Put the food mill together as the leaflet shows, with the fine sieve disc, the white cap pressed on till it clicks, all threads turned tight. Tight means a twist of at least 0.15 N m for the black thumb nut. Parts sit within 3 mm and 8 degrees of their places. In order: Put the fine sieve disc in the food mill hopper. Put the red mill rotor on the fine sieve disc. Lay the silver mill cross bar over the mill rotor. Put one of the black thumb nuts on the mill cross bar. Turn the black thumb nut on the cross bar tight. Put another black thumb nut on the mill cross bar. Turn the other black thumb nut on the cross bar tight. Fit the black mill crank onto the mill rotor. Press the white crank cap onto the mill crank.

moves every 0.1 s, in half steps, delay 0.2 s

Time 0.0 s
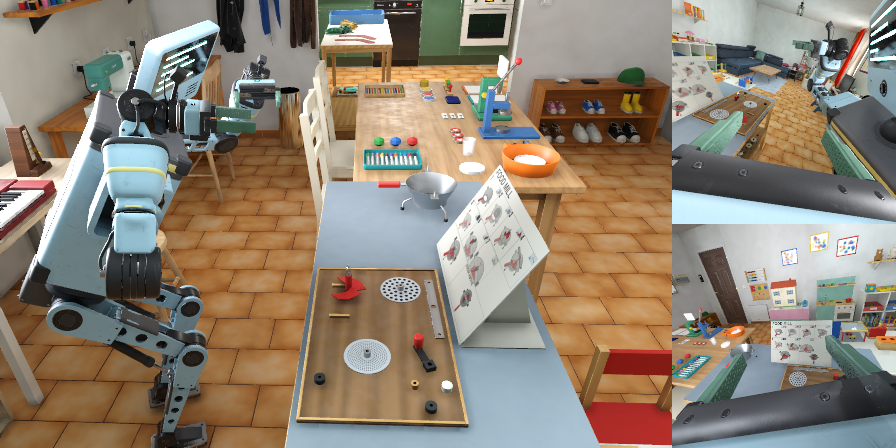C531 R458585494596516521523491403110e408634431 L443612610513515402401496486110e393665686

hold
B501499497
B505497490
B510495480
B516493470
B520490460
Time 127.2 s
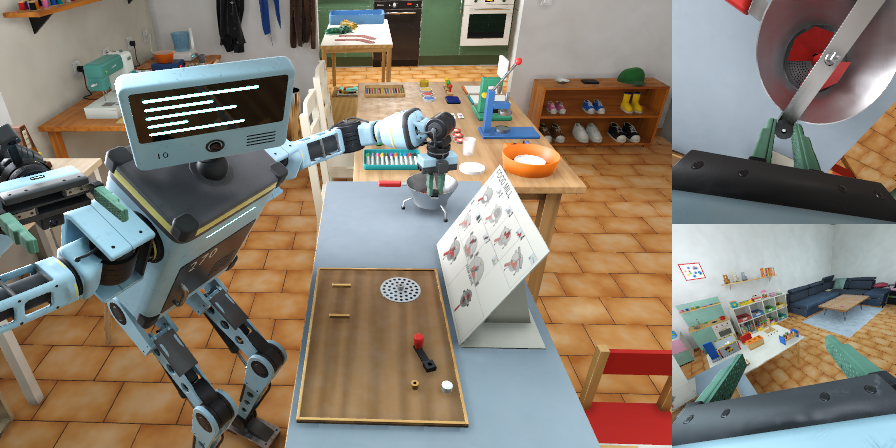C531 R418585388575516436436491423110e337634391 L576680591500600500599500514023e510645626

L500500500500604500500
L500500500500604500500
L500500500500604500500e502496501
L500500500500604500500
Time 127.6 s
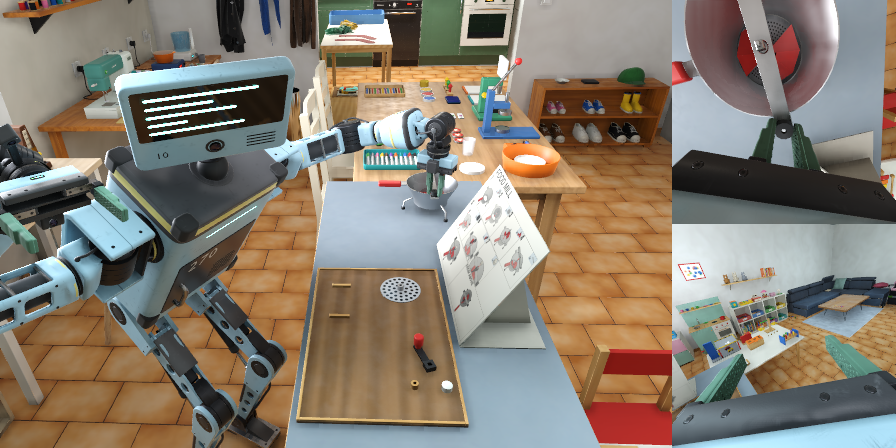C531 R417585388575516436436491423110e337634391 L576680591501600500573499432023e510646626

L500500500500604500500
L500500500500604500500
L500500500500604500500
L500500500502604501500
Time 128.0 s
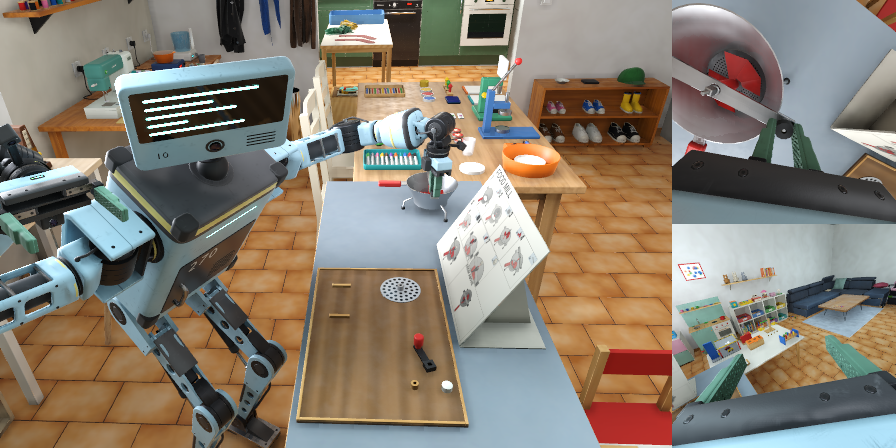C531 R418585388575516436436491423110e337634391 L576680591500600500502500400023e510645626

L500500500502604501500
L500500500500604500500
L500500500500604500500
L500500500500602500500
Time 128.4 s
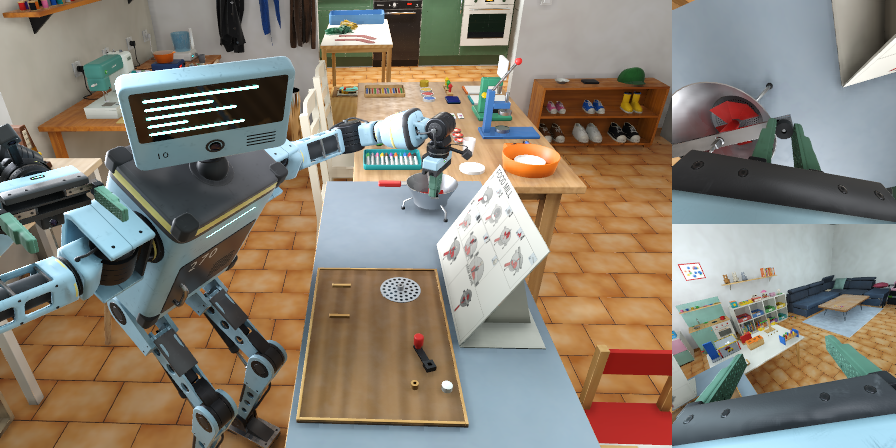C531 R418585388575516436436491423110e337634391 L576680591500600500437500422023e510646626

L500500500500604500500e501494503
L500500500500604500500
L500500500499604502500
L500500500500598500500
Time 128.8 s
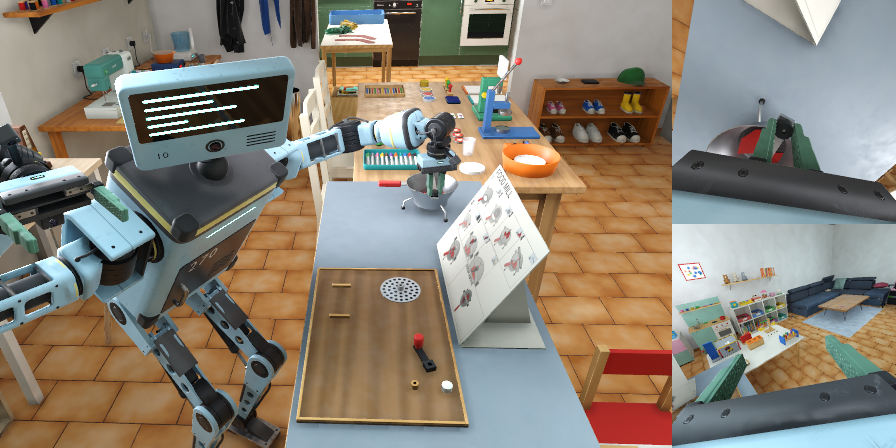C531 R418585388575516436436491423110e337634391 L576680591501600500400501500022e510645626

L500500500500562500500
hold
hold
hold
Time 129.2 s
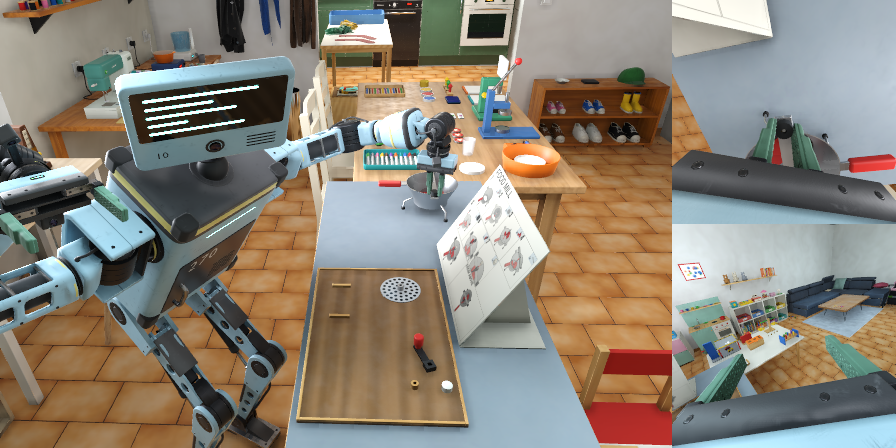C531 R417585388575516436436491423110e337634391 L576680591501600500410501544022e510645626

L500500500500540500500
L500500500500574500500
L500500500500554500500
hold
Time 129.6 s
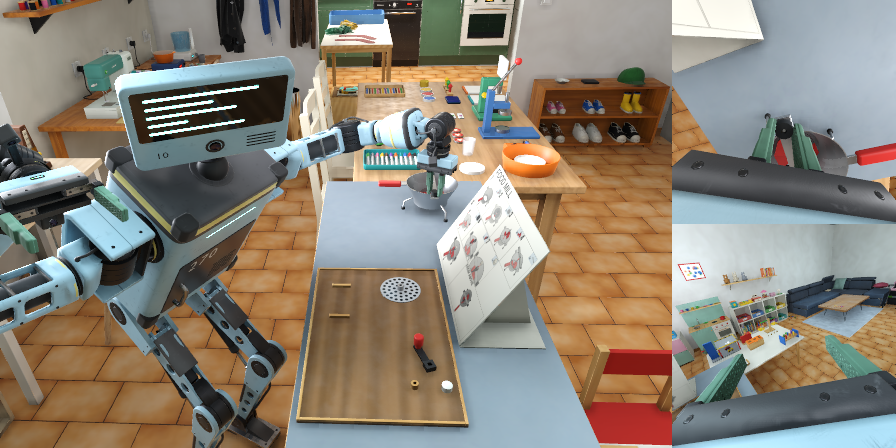C531 R417585388575516436436491423110e337634391 L576680591501600500426501567024e510645626

hold
hold
L500500500500544500500
L500500500500590500500
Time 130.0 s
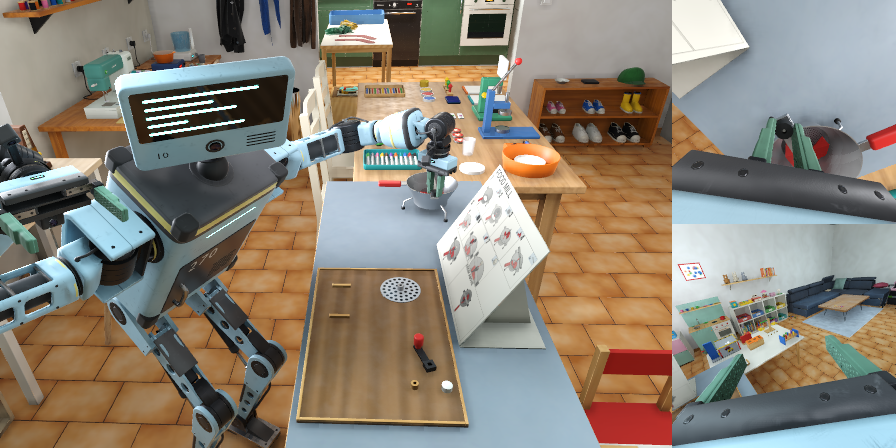C531 R417585388575516436436491423110e337634391 L576680591501600500431501573023e510645626

L500500500500604500500
L500500500502596501500
L500500500500562500500
L500500500500522500510
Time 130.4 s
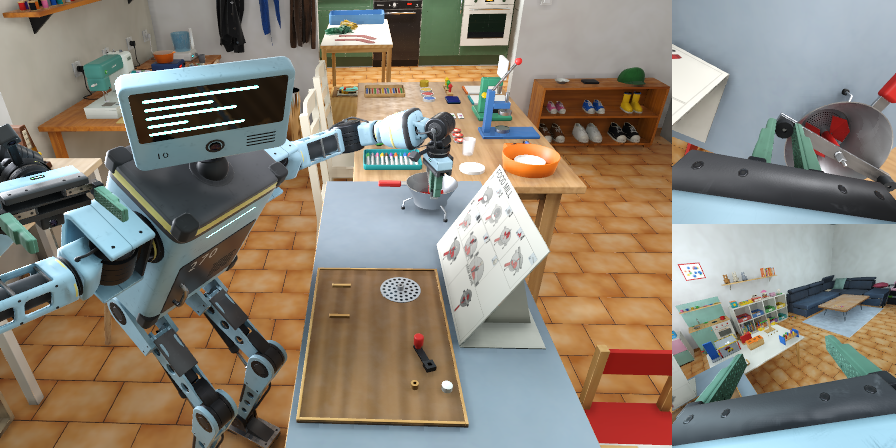C531 R418585388575516436436491423110e337634391 L576680591501600500486500599024e510645626

L499500502500504500510
hold
L500500500
L499496497
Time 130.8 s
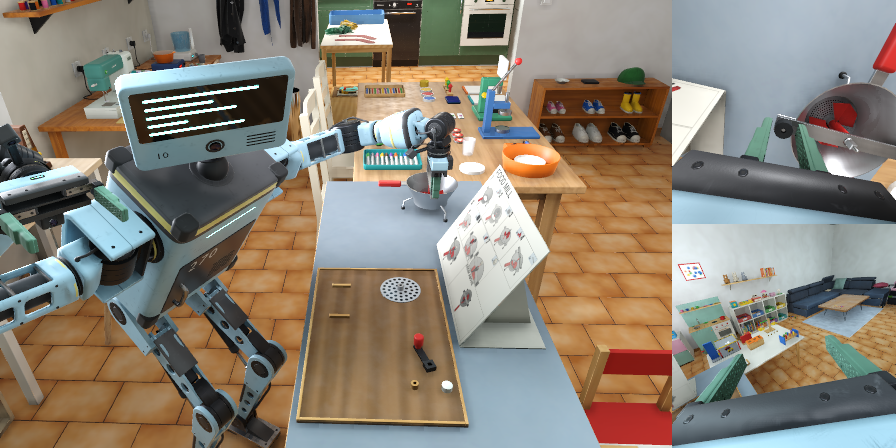C531 R418585388575516436436491423110e337634391 L576680592501600500504500600033e509645626

L498476490499496502500
L494456478501488503500e518496484
L487458444501476503500e526494474
L481470413500466500500e529502469
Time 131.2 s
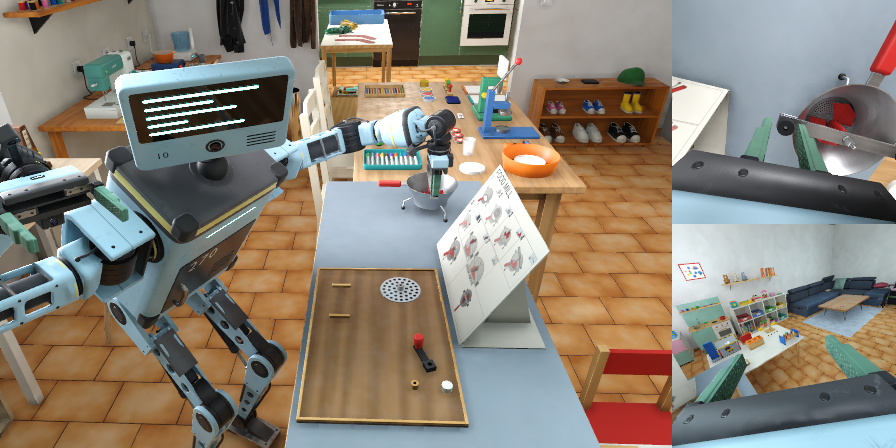C531 R418585388575516436436491423110e337634391 L575677590500600499502501600033e510646626

L480486400497462492500
L481494398495462482503
L482500396491460476500
L485502393486460472500
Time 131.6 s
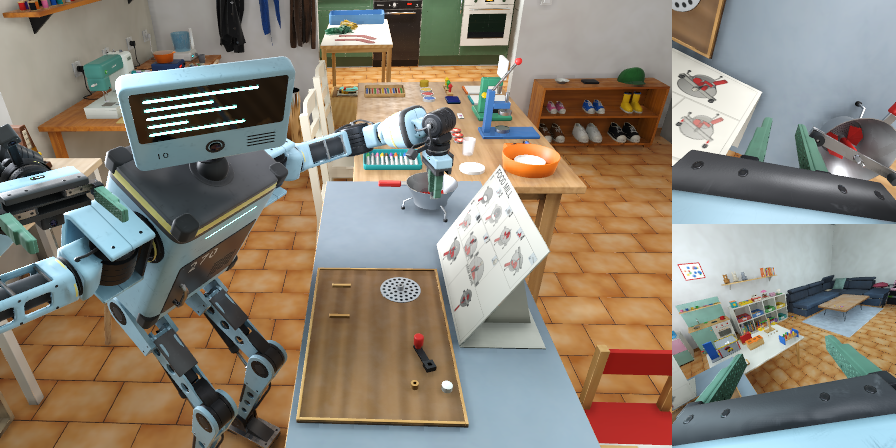C531 R418585388575516436436491423110e337634391 L571671571504600499476502597034e516646620

L485502393481460472500
L484504395478460475500
L483506394474460484500
L481508394472462494500
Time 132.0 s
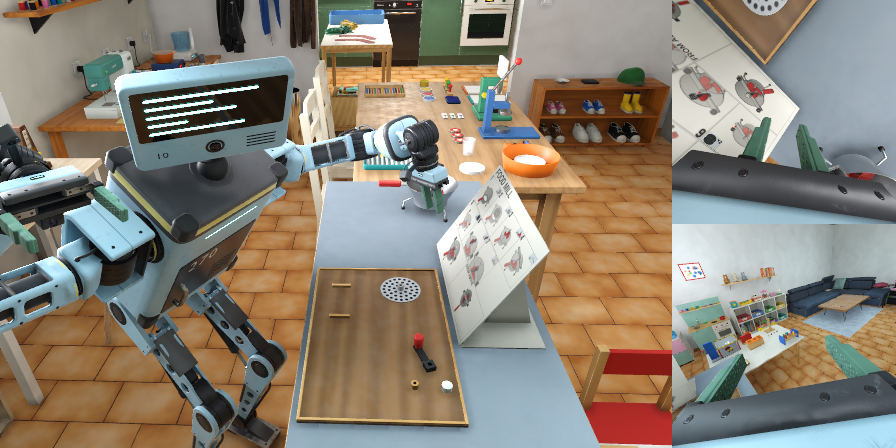C531 R417585388575516436436491423110e337634391 L568672545528596492448523582036e521649613

L478510395472462503500
L476512394474464509500
L476514394474464510500
L478514395476464511503e525518428
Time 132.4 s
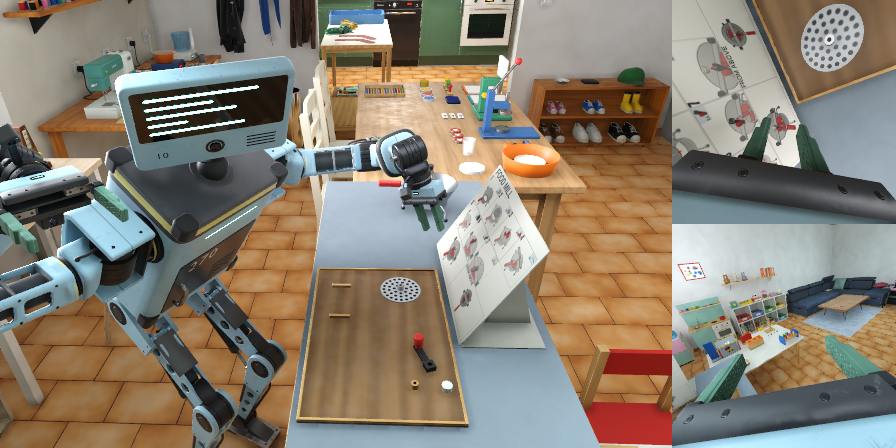C531 R418585388575516436436491423110e337634391 L563674521532593481427536558036e528654599

L477514396477466514500
L477514396477466518500
L474518395478468525500
L474520395479472532500
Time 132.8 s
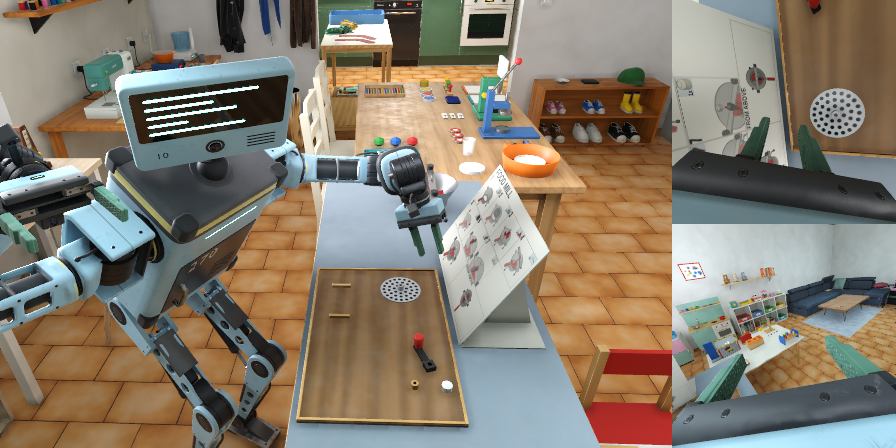C531 R417585388575516436436491423110e337634391 L558677498528592473411535529039e533659582

L474520395480474535500
L474520395482476531500
L475522396484474528500
L479524397485472524500
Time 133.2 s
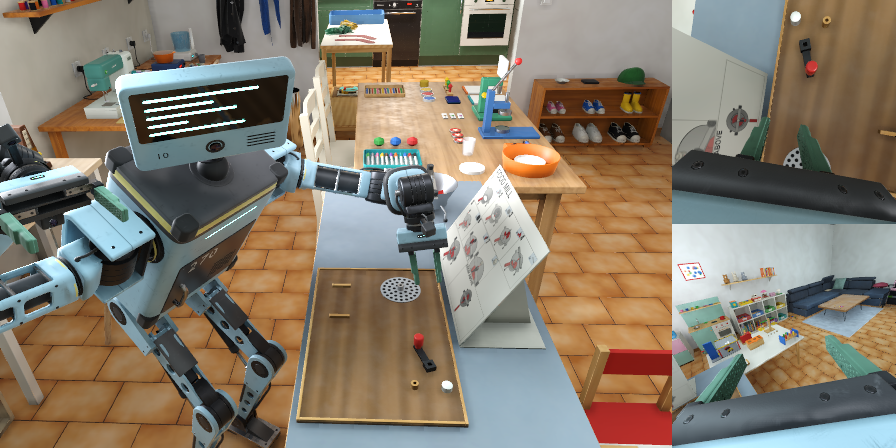C531 R418585388575516436436491423110e337634391 L552681474511592463401514506039e533664563

L482530401485470515500
L487534405487468505500
L493534425491472500500
L498528449494478499500
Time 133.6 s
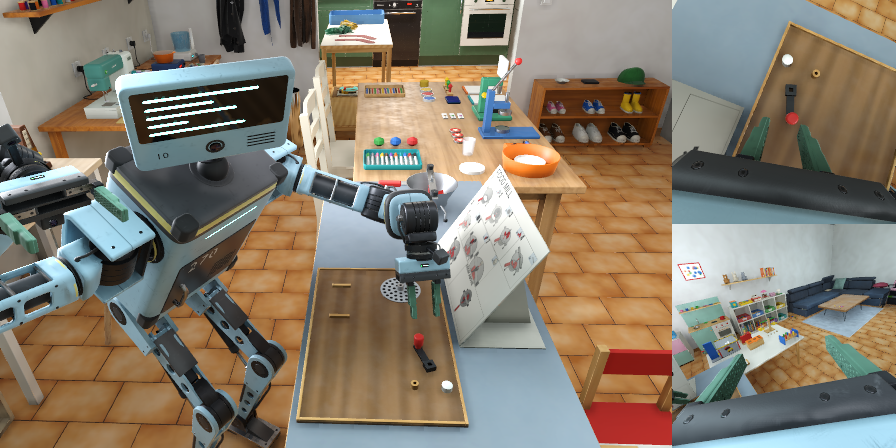C531 R418585388575516436436491423110e337634391 L548688452508589455402500482039e530668546

L502518475496488498500
hold
hold
hold
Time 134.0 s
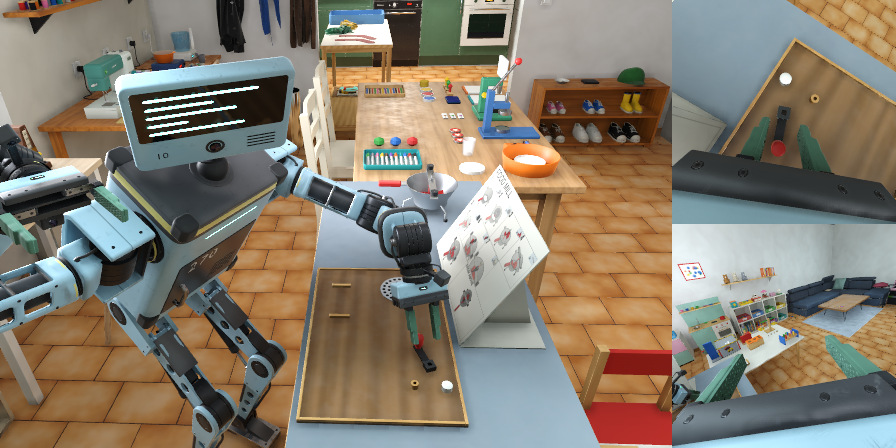C531 R418585388575516436436491423110e337634391 L548692444513588454404500472039e527670541

L503516493
L505534485
L503544477
L505544478498498499500
